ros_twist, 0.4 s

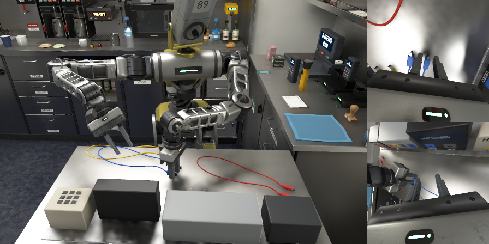R 454 -267 143, 47 46 -76, 26 -89 -38, 37. L 457 -105 18, 0 0 -100, 86 -52 0, 27. Base. Camera 1204 -165 676, -85 11 -52, 13 99 -1

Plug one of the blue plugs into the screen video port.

right_twist: {linear: {x: 0.000, y: 0.004, z: 0.000}, angular: {x: 0.00, y: 0.00, z: 0.00}}
right_gripper: {position: 0.037}
left_twist: {linear: {x: 0.001, y: 0.000, z: 0.005}, angular: {x: 0.00, y: 0.00, z: 0.00}}
left_gripper: {position: 0.000}
cmd_vel: {linear: {x: 0.000, y: 0.000}, angular: {z: 0.000}}
